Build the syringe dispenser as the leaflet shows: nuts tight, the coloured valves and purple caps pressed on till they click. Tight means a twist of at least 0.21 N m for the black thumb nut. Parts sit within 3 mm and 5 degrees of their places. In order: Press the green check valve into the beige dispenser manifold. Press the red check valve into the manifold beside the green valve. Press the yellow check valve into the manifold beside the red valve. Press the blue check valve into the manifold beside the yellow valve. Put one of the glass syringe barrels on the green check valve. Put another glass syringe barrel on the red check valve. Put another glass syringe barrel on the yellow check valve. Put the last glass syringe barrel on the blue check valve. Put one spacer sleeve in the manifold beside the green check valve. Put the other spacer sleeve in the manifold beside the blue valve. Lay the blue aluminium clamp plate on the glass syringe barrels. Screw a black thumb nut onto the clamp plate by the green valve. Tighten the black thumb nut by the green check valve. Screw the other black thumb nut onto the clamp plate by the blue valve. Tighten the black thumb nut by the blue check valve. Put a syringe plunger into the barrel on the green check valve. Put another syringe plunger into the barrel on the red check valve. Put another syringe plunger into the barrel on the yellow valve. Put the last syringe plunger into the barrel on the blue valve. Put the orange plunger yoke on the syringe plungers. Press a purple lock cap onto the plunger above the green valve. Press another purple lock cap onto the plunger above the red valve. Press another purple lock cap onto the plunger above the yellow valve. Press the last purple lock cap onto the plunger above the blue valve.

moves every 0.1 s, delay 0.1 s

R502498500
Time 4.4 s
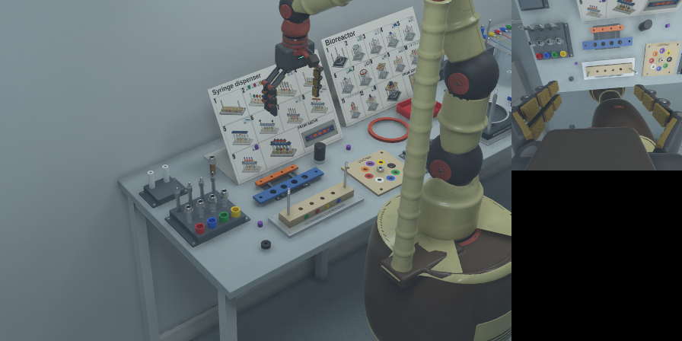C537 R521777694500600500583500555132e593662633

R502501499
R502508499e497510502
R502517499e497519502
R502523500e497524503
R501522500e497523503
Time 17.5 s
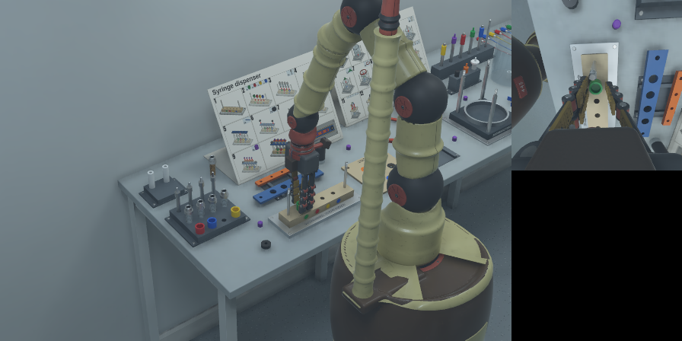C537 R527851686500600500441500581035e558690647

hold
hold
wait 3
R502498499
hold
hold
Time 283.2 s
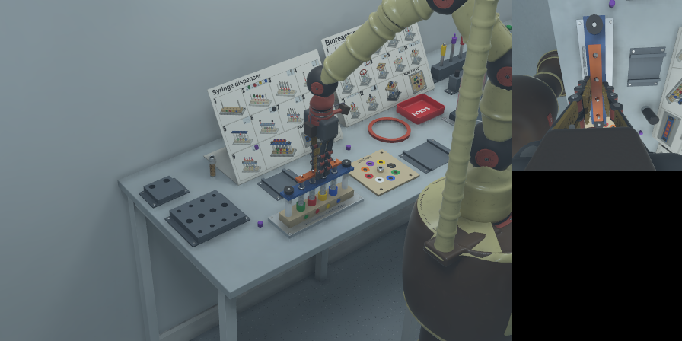C537 R540829694500600500441500581019e606685663

hold
R502500500500500500513
hold
hold
hold
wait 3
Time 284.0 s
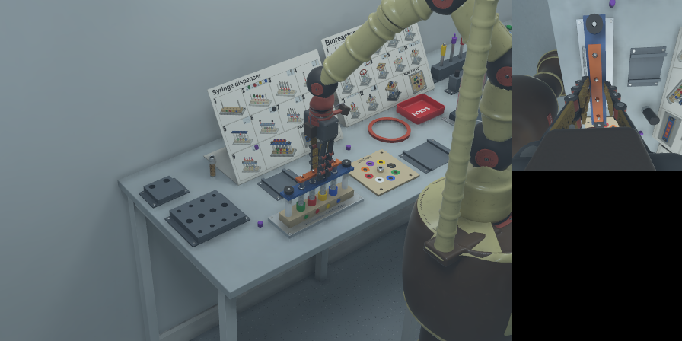C537 R540830694501600500441500581031e606685664

hold
hold
hold
R501487500
R502476500500500501496
R507470504
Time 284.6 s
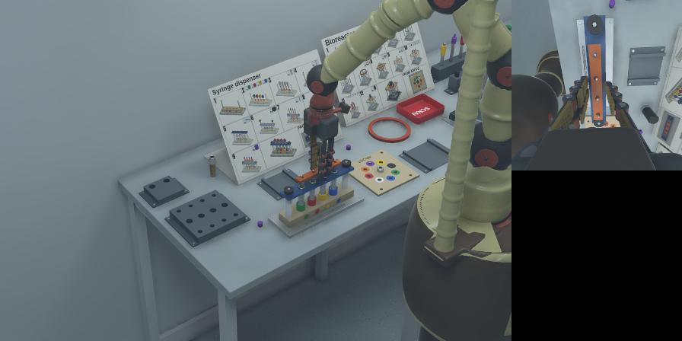C537 R540825694500600500441500581032e609684662

R515473510
R526484520
R536495528
R542505532
R544508533
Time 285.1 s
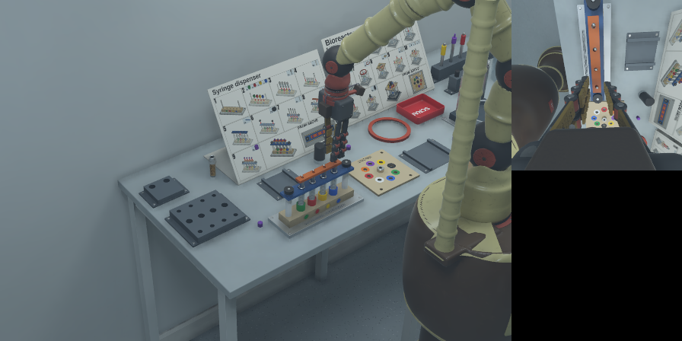C537 R554819705499600500441500581028e620680662

R546510533
R545510533
R545510533
R545510534
R545510534
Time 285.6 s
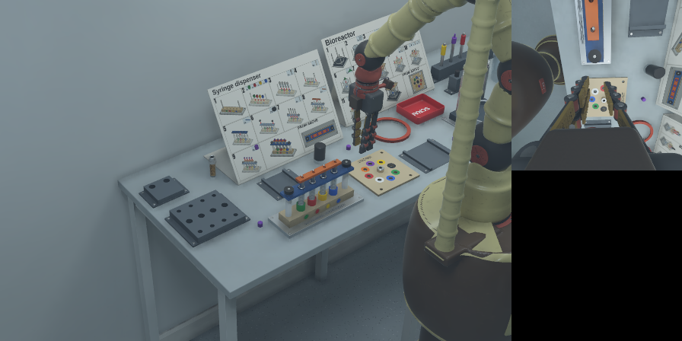C537 R576825722499600499441500581028e625681667

R546511533
R546511533
R545510534
R545510534
R545510534
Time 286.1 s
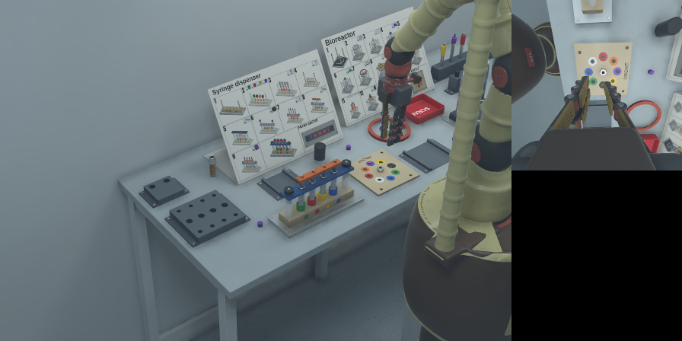C537 R599831739499600500441500581028e629683676

R545510534
R545510533
R545511533
R544511534
R544511534
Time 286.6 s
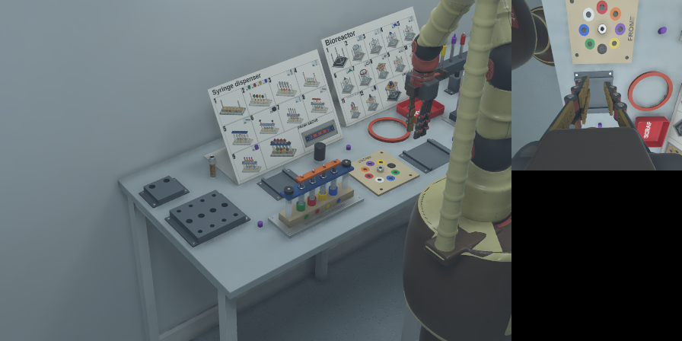C537 R622837756499600500441499581028e635688690

R544510534
R545510533
R544511533
R543513533
R541517532
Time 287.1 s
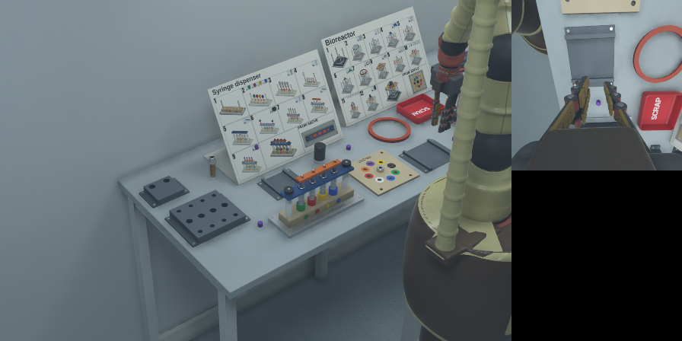C537 R645843774499600500441500581028e644695704

R536523527
R529528521
R517527512
R507522505501500499500
R501512500
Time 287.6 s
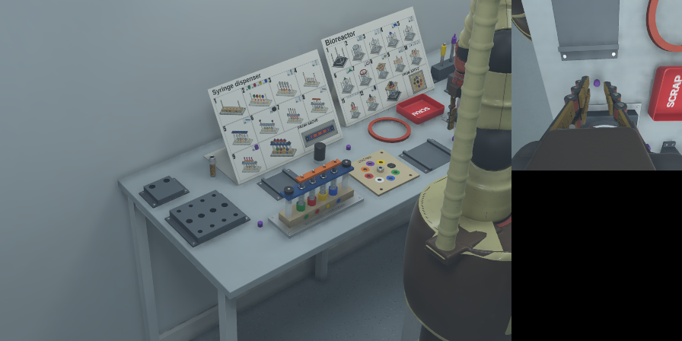C537 R657856783499600500441500581028e650706717

R500503499
hold
hold
hold
hold
hold
